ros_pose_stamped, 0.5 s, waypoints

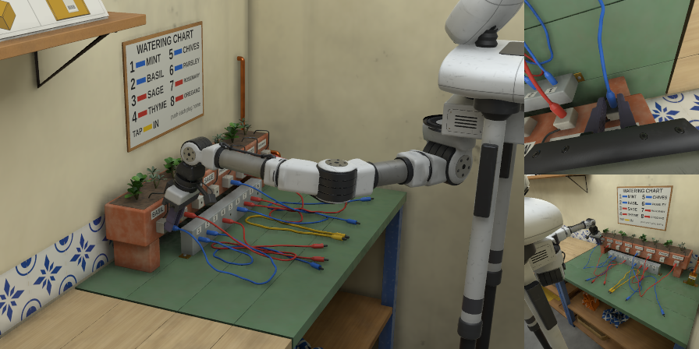R 872 306 133, 35 1 -94, -1 100 0, 21. Base. Camera -127 1947 928, 39 -86 -33, -91 -41 1
pose: {position: {x: 0.8723, y: 0.3056, z: 0.1331}, orientation: {x: -0.005, y: 0.984, z: 0.002, w: 0.180}}
gripper: {position: 0.0206}
base: {forward: 0.0000, left: 0.0000, turn_left: 0.000}

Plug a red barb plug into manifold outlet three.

pose: {position: {x: 0.8528, y: 0.2962, z: 0.1533}, orientation: {x: 0.021, y: 0.984, z: -0.003, w: 0.179}}
base: {forward: 0.0001, left: 0.0001, turn_left: 0.000}
